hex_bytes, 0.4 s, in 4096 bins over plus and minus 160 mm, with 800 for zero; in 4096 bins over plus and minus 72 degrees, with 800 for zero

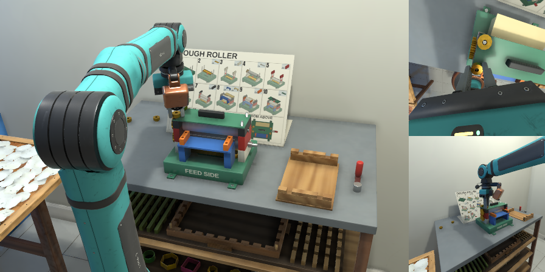R -113 557 1098, 0 100 0, 99 0 15, 25. Base. Camera 737, -3 50 86, 100 5 0

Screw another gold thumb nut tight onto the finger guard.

8027FE7E8800800800A38800800800
